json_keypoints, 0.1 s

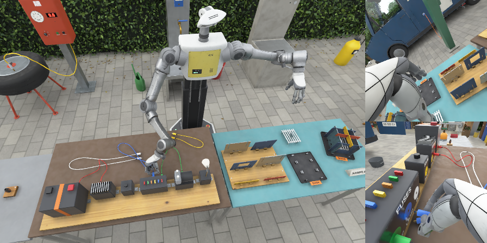R 689 -425 853, 52 7 -85, -4 -99 -10, 0, tips 18 39 122, 19 63 123, 7 49 67, -11 47 59. L 441 511 1243, 0 0 -100, -100 0 0, 104, tips 9 10 133, 25 -112 135, 6 -113 135, -11 -113 131. Base. Camera 1230 -308 2114, -61 9 -79, 14 99 1
{"right": {"points": [625.7, -433.9, 955.4, 688.9, -415.4, 854.5, 688.2, -435.6, 852.4], "thumb": [17.8, 39.1, 121.6], "index": [18.8, 62.6, 123.2], "middle": [7.2, 48.7, 67.0], "ring": [-10.8, 47.3, 59.5]}, "left": {"points": [441.1, 510.8, 1363.2, 379.0, 510.6, 1243.3, 502.7, 510.6, 1243.0], "thumb": [8.8, 9.9, 133.1], "index": [24.9, -112.5, 134.8], "middle": [6.5, -112.6, 135.3], "ring": [-11.4, -113.3, 131.3]}, "base": [0.0, 0.0, 0.000]}

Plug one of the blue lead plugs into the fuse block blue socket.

{"right": {"points": [631.5, -432.5, 957.4, 694.7, -414.2, 856.6, 694.0, -434.0, 854.5], "thumb": [18.9, 52.5, 116.4], "index": [21.4, 49.2, 116.6], "middle": [7.1, 48.6, 67.1], "ring": [-10.8, 47.3, 59.6]}, "left": {"points": [441.0, 510.7, 1363.2, 378.9, 510.6, 1243.3, 502.6, 510.6, 1243.1]}, "base": [-0.1, 0.0, 0.000]}
